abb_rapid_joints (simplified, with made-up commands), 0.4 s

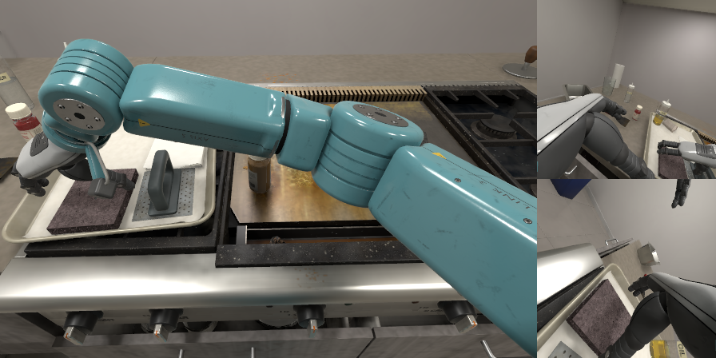R joints 97 -7 -73 73 -119 64 172, 563 180 71, 36 -3 -93, 17 98 4, 96, tips 15 -18 120, 21 112 121, 4 112 122. L joints -2 60 67 131 91 -78 73, 423 390 235, 46 -72 -52, -85 -53 -2, 96, tips 15 12 123, 21 -106 124, 4 -106 125. Torso joints 183. Camera 203 -21 379, 69 -18 -70, -25 -97 0
T_ROB_R: MoveAbsJ [96.8,-6.7,-73.2,73.3,-118.8,63.9,172.3], v10, fine, tool0;
T_ROB_R: g_MoveTo 96.0;
T_ROB_R: Set_thumb [15.1,-17.9,120.1];
T_ROB_R: Set_index [21.2,111.7,120.7];
T_ROB_R: Set_middle [4.2,112.0,122.1];
T_ROB_L: MoveAbsJ [-2.2,59.8,67.3,131.1,91.1,-78.2,72.7], v10, fine, tool0;
T_ROB_L: g_MoveTo 96.0;
T_ROB_L: Set_thumb [15.1,11.9,123.1];
T_ROB_L: Set_index [21.2,-105.6,124.3];
T_ROB_L: Set_middle [4.1,-106.1,125.3];
Set_torso [183.4];

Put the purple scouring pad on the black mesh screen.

T_ROB_R: MoveAbsJ [94.3,-6.2,-75.7,72.6,-120.2,60.6,172.3], v80, fine, tool0;
T_ROB_R: Set_thumb [14.7,-17.8,120.1];
T_ROB_R: Set_index [21.2,111.8,120.7];
T_ROB_R: Set_middle [4.2,112.2,122.0];
